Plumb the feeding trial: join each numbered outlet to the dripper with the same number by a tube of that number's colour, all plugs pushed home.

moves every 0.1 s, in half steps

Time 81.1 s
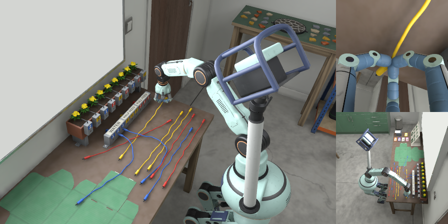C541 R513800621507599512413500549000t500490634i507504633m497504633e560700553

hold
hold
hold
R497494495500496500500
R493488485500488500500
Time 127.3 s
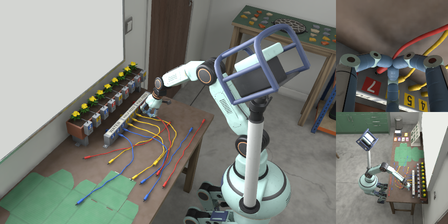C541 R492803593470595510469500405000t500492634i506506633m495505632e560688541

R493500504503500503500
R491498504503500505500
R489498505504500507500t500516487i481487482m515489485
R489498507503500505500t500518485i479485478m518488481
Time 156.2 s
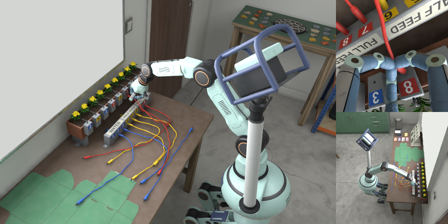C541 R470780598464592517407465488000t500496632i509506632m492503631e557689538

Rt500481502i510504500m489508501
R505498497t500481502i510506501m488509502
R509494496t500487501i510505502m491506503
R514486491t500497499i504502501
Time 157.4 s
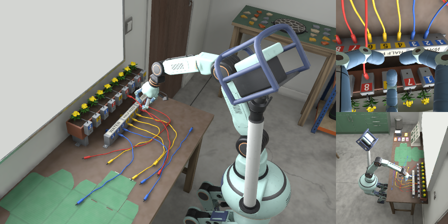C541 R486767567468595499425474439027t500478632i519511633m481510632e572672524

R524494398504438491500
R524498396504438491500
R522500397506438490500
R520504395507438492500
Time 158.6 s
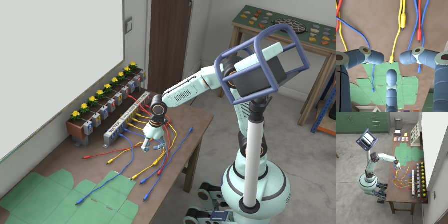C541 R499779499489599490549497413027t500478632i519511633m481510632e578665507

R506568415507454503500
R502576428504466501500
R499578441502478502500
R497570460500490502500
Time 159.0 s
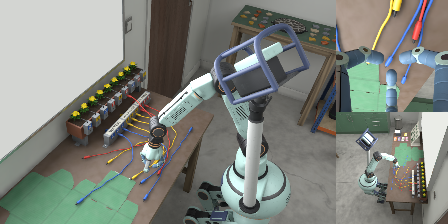C541 R499795484490599491568500426027t500478632i519511633m481510632e567670503

R498558474
R499538486
R499520494
R500508500
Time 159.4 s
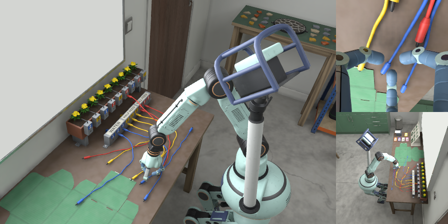C541 R499803482490599491568500426027t500478632i519511633m481510632e561674501

hold
hold
hold
R497502497
R496504493
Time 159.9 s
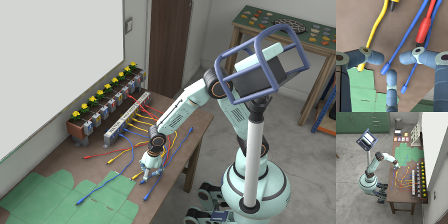C541 R499803481490599491568500426027t500478632i519511633m481510632e561674501

R498504490
R498502490500498500500
R496502491
R496502491
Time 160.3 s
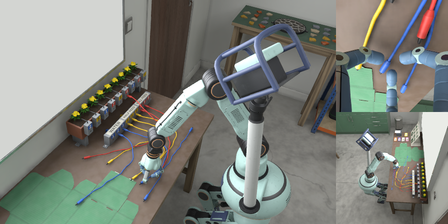C541 R498804479490599491568500427027t500478632i519511633m481510632e560675500

R496504491
R498504490
R498506490
R496506493
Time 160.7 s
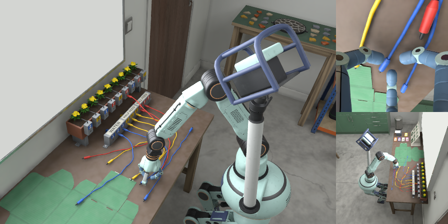C541 R497805477490599491568500427027t500478632i519511633m481510632e558676499

R497508497
R500510498
R502512500
R502510500
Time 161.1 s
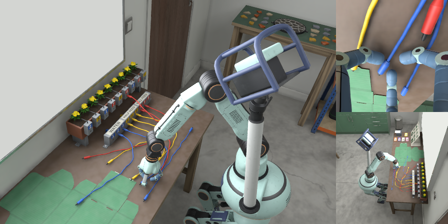C541 R497807477490599491568500427027t500478632i519511633m481510632e557677498

R500508500
R498506500
R498506500
R500500500
Ri501501502
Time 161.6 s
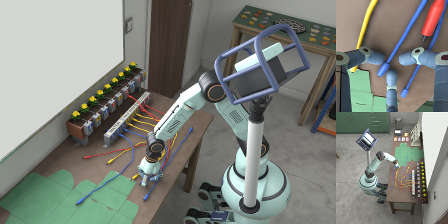C541 R497807477490599491568500427026t500478632i518510631m481510632e557677498

Ri501501502
hold
Ri501501502
hold
Rt500505500i496498501m504498500
R500502502
R503502503i496498500m504498500
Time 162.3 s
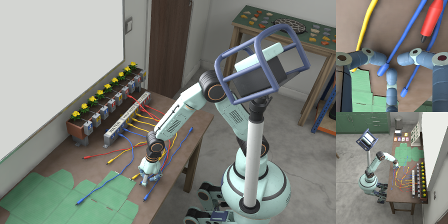C541 R498807477490599491568500427019t500482632i514509632m484509632e557677498

Rt500504500i496497500m504498500
Ri496497500m504498500
Rt500503500m504498500
Rt500504500i496498500m504498500
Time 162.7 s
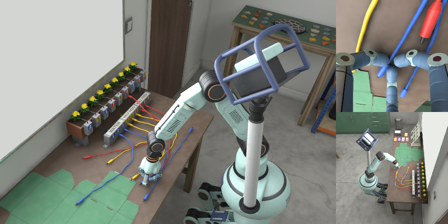C541 R498807477490599491568500427011t500486632i510506632m488507633e557677499

Rt500504500i496498500m504498500
Rt500499500i496498500m500499500
Ri496498500m499500500
Ri496497500
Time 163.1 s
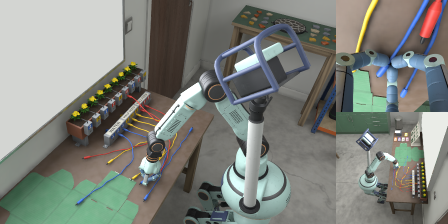C541 R498807477490599491568500427007t500486633i506504633m489507633e557677499

Ri496497500
Ri496497500
Ri495497500
R500498500t500506497i493496494m507495495
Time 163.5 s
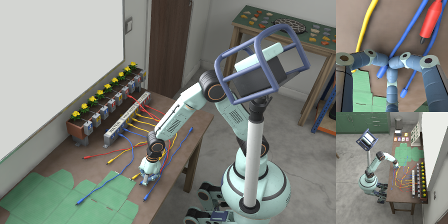C541 R498807477490599491568500427005t500485633i503501634m488507633e557677499

R498496500t500516489i482490480m520488482
R500488500t500524480i474485464m528484468
R500478500t500525478i472483460m528484467
R500472500t500522482i474484467m525486472
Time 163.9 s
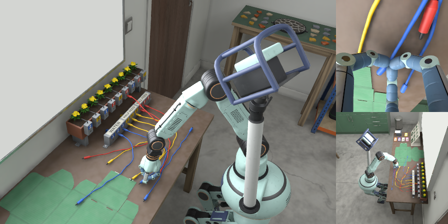C541 R498804477490599491568500427000t500488631i503503632m493504631e559676499

R500470500t500519486i477486473m522487477
R500476500t500516489i480487479m518489482
R500488500t500514491i482489483m515491486
Ri482488482m516490485
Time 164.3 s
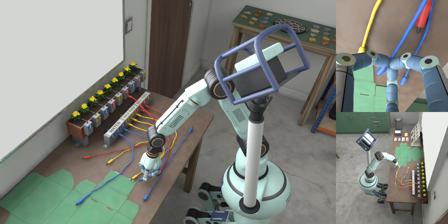C541 R497800477490599491568500427001t500488632i503503633m493505632e562674499

Rt500515490i481488481m517490484
Rt500515489i481487480m518489483
Rt500516489i480487479m518489482
Rt500516488i479486478m519488481
R500498502t500517487i479486477m519488480
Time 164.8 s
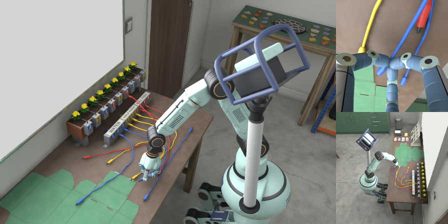C541 R497800477490599491568500427001t500488632i503503633m493505632e561674499

R502490510i478486476m520488480
R504480520500504500500t500518486i478485475m521487478
R507464539498510500500i477485474
R511450557498516500500t500519485i477485473m522487477
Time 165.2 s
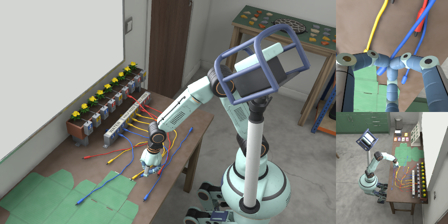C541 R498795482489599490566500425000t500488632i503503633m493505632e565671501

R511440575500524500500i476485472m522487476
R511438588500530500500m523486475
R511442596500532500500t500522482i474483467m525485471
R508448601500534500500t500524479i472482462m527484467
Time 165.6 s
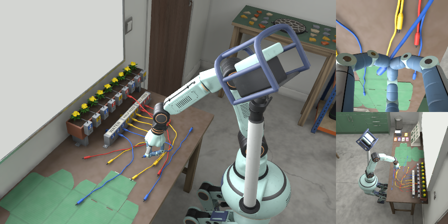C541 R501782500487599492549499413000t500489632i503503633m493505632e577666507

R507454603500536502500t500525477i470481458m528483463
R505460607500536502500
R504466608502534502500
R502470608502534500500
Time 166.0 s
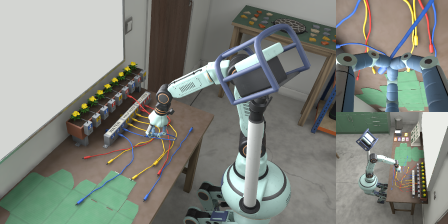C541 R502773524484599495524499403000t500489632i503504633m493505632e583664510

R498474611500534500500t500525477
R496480612500534502500
R494484612502536502500
R492488612502536502500m528483463
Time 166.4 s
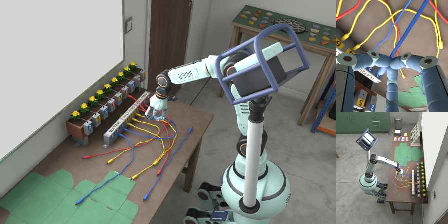C541 R501768549482598499497499400000t500489632i503504633m493505632e581665514

R488492613502536502500
R484496614502534502500
R482502613502532502500
R478506612502530502500
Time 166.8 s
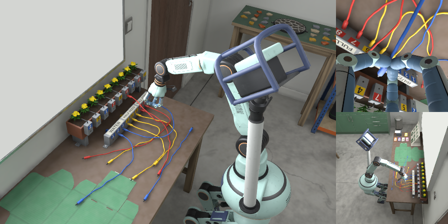C541 R498767574482598504471499404000t500489632i503504633m493505633e574671524

R471512607502524502500
R466520604502516502500
R463524592502510502500
R462526578
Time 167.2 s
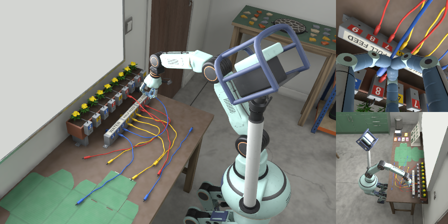C541 R491771597482598507459499409000t500489632i503504633m493505633e564682537

R464526559
R467524544
R472518529
R478516519t500524478i471481461m528483465
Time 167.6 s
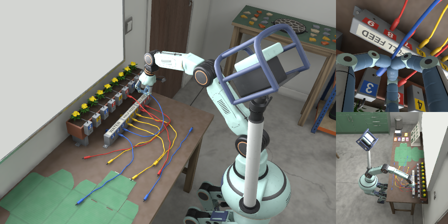C541 R484776607482598508458500409000t500489632i503504633m493505633e558694545

R484512512t500522481i472482465m526484469
R489508507500500500500
R495504503
hold
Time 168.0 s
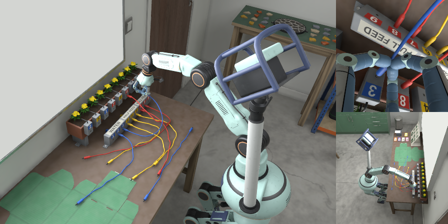C541 R481778609482598508458500409000t500489633i503504633m493505633e555698547

hold
hold
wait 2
R498504498506504509500
R495508497510510516500
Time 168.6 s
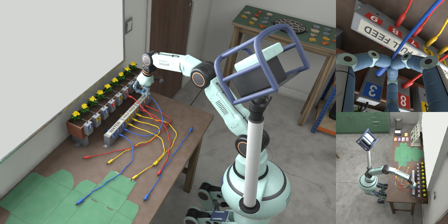C541 R481779609480597510457500410000t500489633i503504633m493505633e556696546

R497504497
R496502499501502504500
R492504502
R492504502
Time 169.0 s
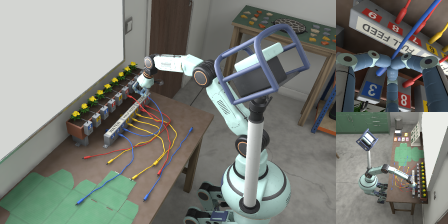C541 R480779609475596513454500411000t500489633i503504633m493505633e557694545

R492504502500500502500
R493504504503500503500
R493500506503500505500
R493496506504500507500
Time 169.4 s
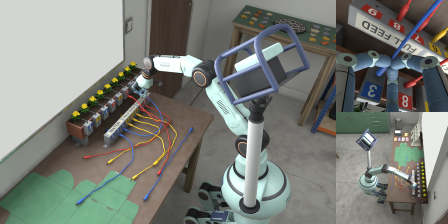C541 R478780609473595514454500411000t500489633i503504633m493505633e557694545

R492494508504500507500t500523479i471481462m527483466
R488496509504500507500t500525476i470480457m529482462
R484496510506500509500
R480496513507500511500
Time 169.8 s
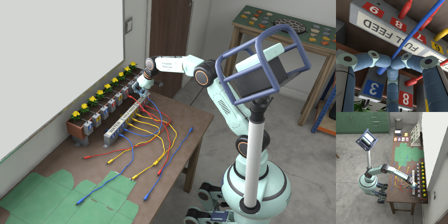C541 R478780610468593516454500411000t500489632i503504633m493505633e558693544

R476496513504500509500
R473496516504500507500
hold
hold
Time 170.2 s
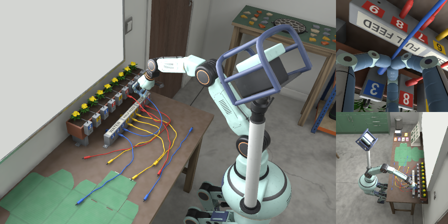C541 R478780610465592518453499411000t500490632i503504633m494505633e559692544

R476492513502498502500
R482492510502498498500t500525477
R489492507499498494500
R496494501496498493500
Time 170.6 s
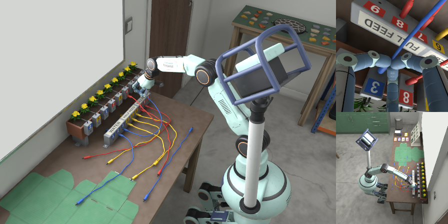C541 R478779610467593517454500411000t500489632i503504633m493505633e559692544

R504498499496500491500
R511500493495500489500
R513498493496500491500
R513498493497500495500t500523480i472481464m526484468
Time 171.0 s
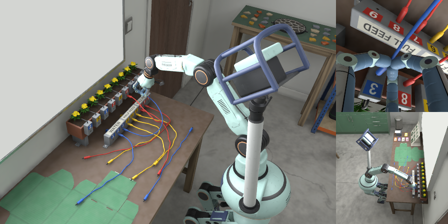C541 R480779609474595514454500411000t500489633i503504633m493505633e558692544

R507500496499500496500
Ri471481463m526484467
Rt500523479i471481462m527484466
Rt500524478i471481461
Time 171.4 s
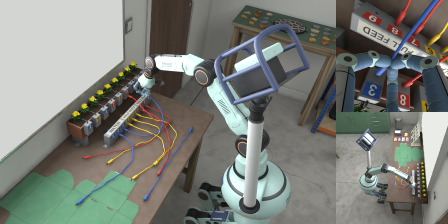C541 R481779609475596513454501411000t500489633i503504633m493505633e558692544

R500498500498498500500i470481460m528483464
R498498502497494497500t500525477i470480459m528483463
R497496505497492495500i470480458
R495500503t500525476i470480457m529483462
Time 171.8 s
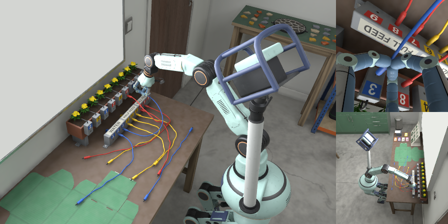C541 R481778609477597511458500409000t500490633i503504633m493505633e558694545

R492504502500498498500
R490504500
R490504502
R492506502500500502500
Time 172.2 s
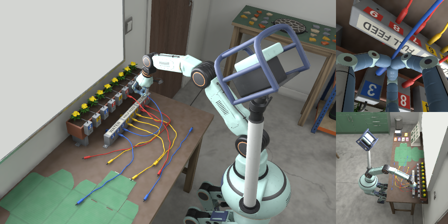C541 R479780609477597510458500409000t500490633i503504633m493505633e556696546

R492504502501500504500
R493500504503500505500
R493498506506500509500
R492496508507500511500
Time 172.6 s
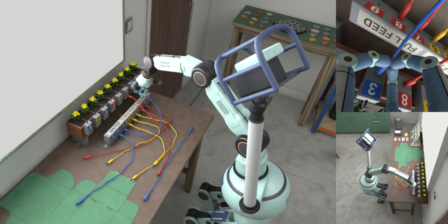C541 R478780610473595513458500409000t500490633i503504633m493505633e556695546

R490496508505500511500
R490498508505500511500
R488498509507500511500
R483498508506500509500
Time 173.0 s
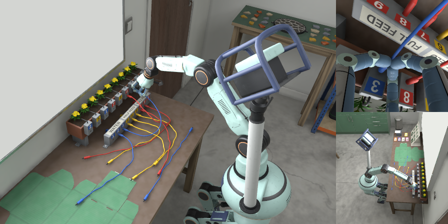C541 R477779611466593516458500409000t500490633i503504633m493505633e558693545

R481500508504500507500
hold
R489498507503500503500
hold
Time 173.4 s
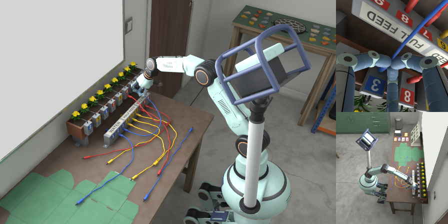C541 R476779611464591518458501409000t500490632i503504633m493505633e558692544

hold
R497498503t500525477i470480458
R502500500t500518485i478485472m521486474
R503500497t500502494i497496491m504496491
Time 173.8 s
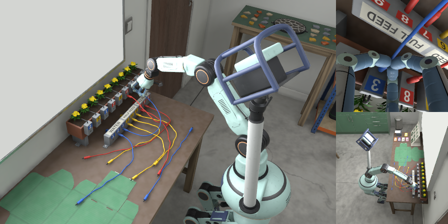C541 R476779611463591518458501409000t500489633i503504633m493505633e559691544

Rt500491500i514506499m490505499
R503498497t500489500i517507499m489506500
R507496496t500489502i519509502
R512486491t500495501i510505502
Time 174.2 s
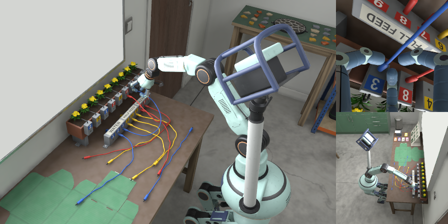C541 R477779610463591518458501409026t500478632i519511632m483510632e560690543

R518476482500498498500i502501501
R528468461500492498500t500501500
R532462440497486497500
R533462417497478495500
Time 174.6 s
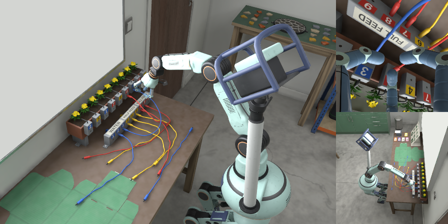C541 R483771600463592514465501406027t500478632i519511633m482511632e565682537

R530466397496470493500
R525474384498464492500
R518484379498462490500
R513490374497460488500
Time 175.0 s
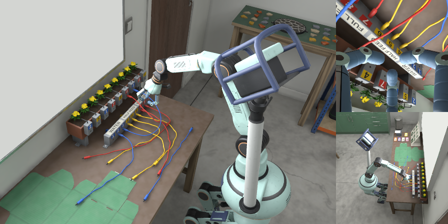C541 R489766575466594505491501400027t500479632i519511633m482511632e573672525

R509496375498460490500
R508502371498460490500
R507508374500460490500
R503512374500460490500
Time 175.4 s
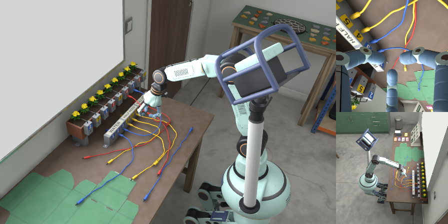C541 R491767546473596496521502402027t500479632i519511633m482511632e578667516

R501518377500460490500
R499526377502460489500
R497532378502460491500
R496540380502460491500
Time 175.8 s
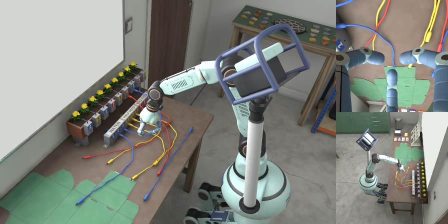C541 R491773519482598491549501413027t500479632i519511633m482511632e576666511

R497550386502462491500
R495562395503468493500
R493574403501474496500
R490580420502482498500
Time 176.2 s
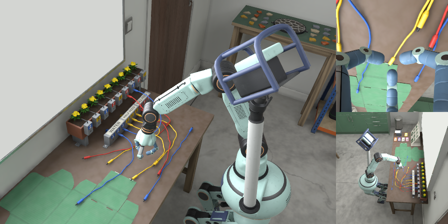C541 R490788496489599491568500427027t500479632i519511633m482511632e567671506

R490578439500488500500
R493566461
R495554477
R497536486500500500500
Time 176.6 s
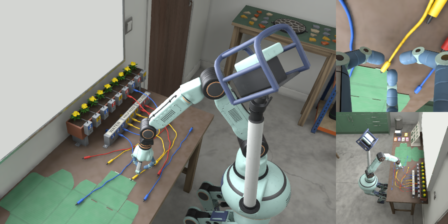C541 R489801488490599490570500429027t500479632i519511633m482511632e557677503

R499520494
hold
R500502500
hold
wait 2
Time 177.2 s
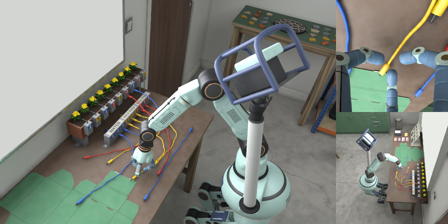C541 R488803488490599490571500429027t500479632i519511633m482511632e556678503

R499502496
R496502493
R496502491500502500500
R497502488
